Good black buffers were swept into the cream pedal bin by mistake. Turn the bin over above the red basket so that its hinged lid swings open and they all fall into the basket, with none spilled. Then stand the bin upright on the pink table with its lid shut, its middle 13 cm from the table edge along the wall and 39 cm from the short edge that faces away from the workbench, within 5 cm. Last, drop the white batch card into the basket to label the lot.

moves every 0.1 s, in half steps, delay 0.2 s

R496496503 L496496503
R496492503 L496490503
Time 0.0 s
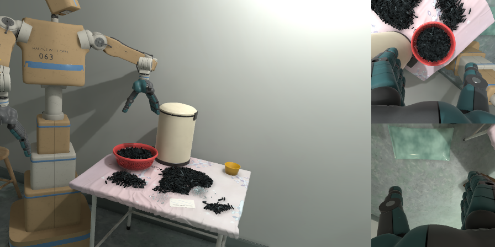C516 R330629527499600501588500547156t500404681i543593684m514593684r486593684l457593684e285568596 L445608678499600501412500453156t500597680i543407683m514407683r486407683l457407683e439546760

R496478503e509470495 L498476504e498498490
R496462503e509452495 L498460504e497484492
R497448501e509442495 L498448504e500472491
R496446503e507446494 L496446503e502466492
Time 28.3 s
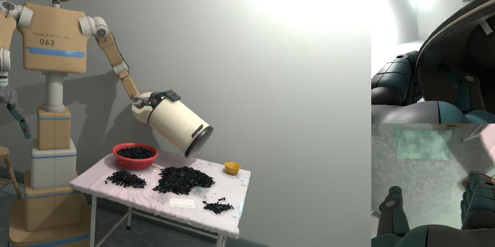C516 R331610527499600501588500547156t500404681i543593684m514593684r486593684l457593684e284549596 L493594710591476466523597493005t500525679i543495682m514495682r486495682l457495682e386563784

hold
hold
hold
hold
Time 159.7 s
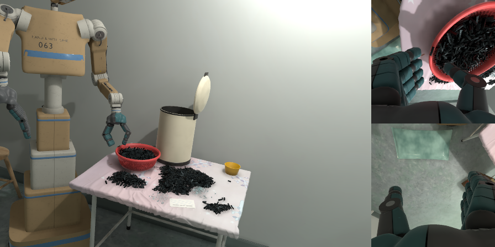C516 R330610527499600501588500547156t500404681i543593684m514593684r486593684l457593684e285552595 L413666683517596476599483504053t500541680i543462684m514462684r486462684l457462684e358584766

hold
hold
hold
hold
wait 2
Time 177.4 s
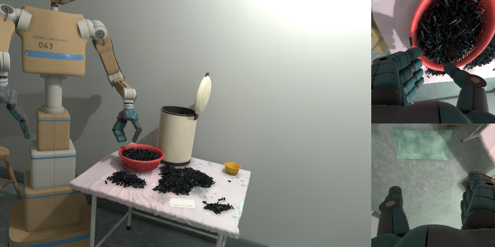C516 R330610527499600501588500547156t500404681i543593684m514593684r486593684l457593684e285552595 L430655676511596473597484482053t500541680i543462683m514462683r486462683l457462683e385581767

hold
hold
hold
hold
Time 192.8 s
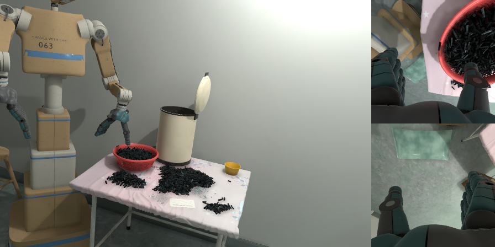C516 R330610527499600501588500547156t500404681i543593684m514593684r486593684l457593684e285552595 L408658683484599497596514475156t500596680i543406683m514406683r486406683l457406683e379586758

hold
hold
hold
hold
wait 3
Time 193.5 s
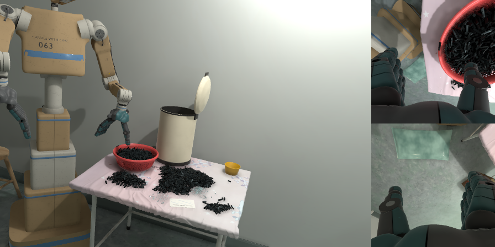C516 R330610527499600501588500547156t500404681i543593684m514593684r486593684l457593684e285552595 L408658683484599497596514475156t500596680i543406683m514406683r486406683l457406683e379586758

hold
hold
hold
hold
hold
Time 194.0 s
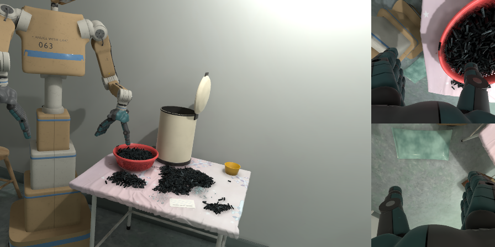C516 R330610527499600501588500547156t500404681i543593684m514593684r486593684l457593684e285552595 L408658683484599497596514475156t500596680i543406683m514406683r486406683l457406683e379586758

hold
hold
hold
hold
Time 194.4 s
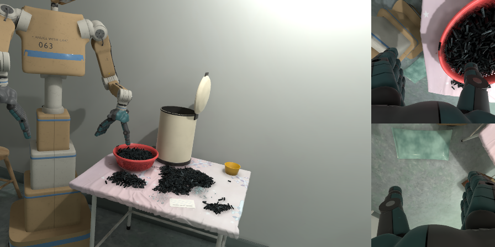C516 R330610527499600501588500547156t500404681i543593684m514593684r486593684l457593684e285552595 L408658683484599497596514475156t500596680i543406683m514406683r486406683l457406683e379586758

hold
hold
hold
L500506509500504496500t500497500i500503500m500503500r500503500l500503500
L503514517502508490500t500491500i500509500m500509500r500509500l500509500
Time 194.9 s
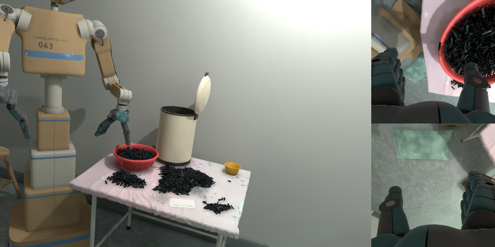C516 R330610527499600501588500547156t500404681i543593684m514593684r486593684l457593684e285552595 L408658683484599497596514475156t500596680i543406683m514406683r486406683l457406683e379586758

L506518520502508490500t500488500i500512500m500512500r500512500l500512500
L506516520501506489500t500489500i500512500m500512500r500512500l500512500
L506518520501506489500t500490500i500511500m500511500r500511500l500511500
L504518520502508490500t500490500i500511500m500511500r500511500l500511500
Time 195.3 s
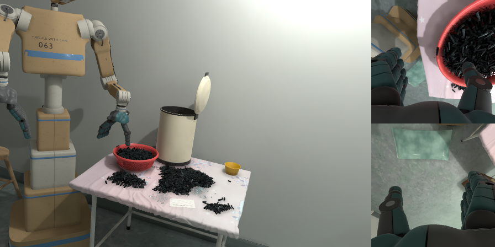C516 R330610527499600501588500547156t500404681i543593684m514593684r486593684l457593684e285552595 L409661686490599498595509470145t500587681i543416684m514416684r486416684l457416684e376587759

L504518520502508490500t500490500i500511500m500511500r500511500l500511500
L504516520501506489500t500490499i500511500m500511500r500511500l500511500
L501508512502504492500t500491499i500511500m500511500r500511500l500511500
Lt500490499i500511500m500511500r500511500l500511500
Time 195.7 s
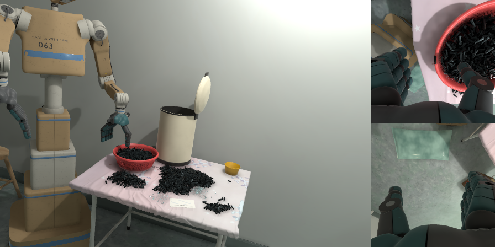C516 R330610527499600501588500547156t500404681i543593684m514593684r486593684l457593684e285552595 L411666691497600500594502465121t500576681i543429684m514429684r486429684l457429684e371587760

Lt500489500i500511500m500511500r500511500l500511500
Lt500489500i500511500m500511500r500511500l500511500
Lt500488500i500511500m500511500r500511500l500511500
Lt500489500i500512500m500512500r500512500l500512500
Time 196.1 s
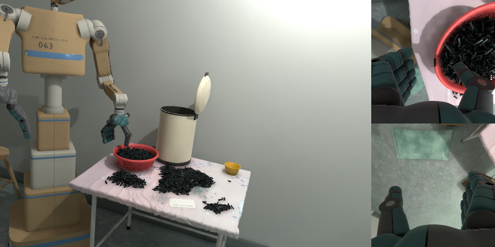C516 R330610527499600501588500547156t500404681i543593684m514593684r486593684l457593684e285552595 L411667691500600501593500464098t500566681i543442684m514442684r486442684l457442684e369587760

Lt500489500i500512500m500512500r500512500l500512500
Lt500488500i500512500m500512500r500512500l500512500
Lt500488500i500512500m500512500r500512500l500512500
Lt500488500i500513500m500513500r500513500l500513500
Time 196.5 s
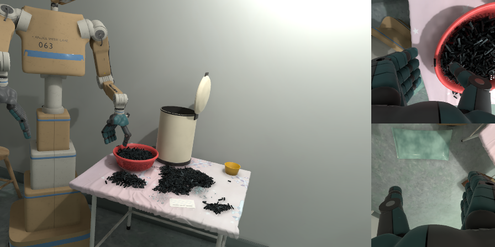C516 R330610527499600501588500547156t500404681i543593684m514593684r486593684l457593684e285552595 L411667691500600501593500464073t500555681i543456684m514456684r486456684l457456684e369587760

Lt500488500i500506500m500506500r500506500l500506500
Lt500488500i500506500m500506500r500506500l500506500
Lt500492500i500501500m500501500r500501500l500501500
Lt500494498i500505499m500505499r500505499l500505499
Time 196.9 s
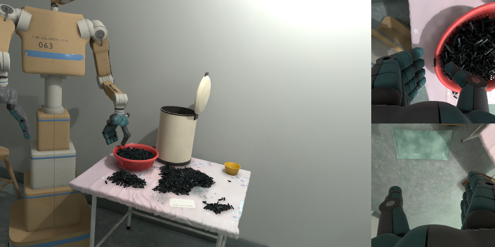C516 R330610527499600501588500547156t500404681i543593684m514593684r486593684l457593684e285552595 L411667691500600501593500464049t500543681i543468684m514468684r486468684l457468684e369587760

Lt500497500i500502500m500502500r500502500l500502500
Lt500498500
Lt500490498i500504499m500504499r500504499l500504499
Lt500498500i500500499m500500499r500500499l500500499
Lt500497500i500501500m500501500r500501500l500501500
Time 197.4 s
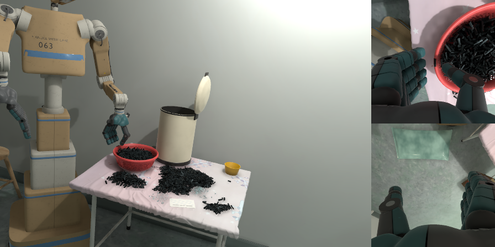C516 R330610527499600501588500547156t500404681i543593684m514593684r486593684l457593684e285552595 L411667691500600501593500464039t500536680i543471684m514471684r486471684l457471684e369587760

Lt500500501i500498501m500498501r500498501l500498501
hold
Li500499500m500499500r500499500l500499500
hold
